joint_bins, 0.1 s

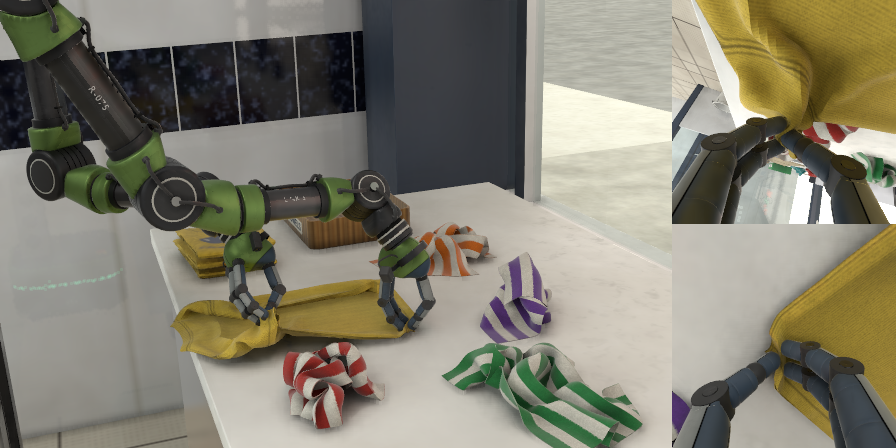R joints -9 20 66 -33 -61 -121, 634 -192 18, 0 0 -100, -76 65 0, 0, tips 0 -12 146, 12 5 147, -12 5 147. L joints -49 -4 98 -15 -46 -94, 381 -194 79, 0 -72 -69, 96 18 -19, 0, tips 0 5 146, 12 -6 146, -12 -5 147. Torso joints 721. Base. Camera 137 -1485 644, 27 91 -30, 95 -30 -5

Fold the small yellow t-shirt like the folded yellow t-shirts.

127 125 135 129 127 126 0 128 128 128 128 128 128 128 128 128 130 125 131 131 130 126 1 128 128 128 128 128 128 128 128 128 128 128 128 128
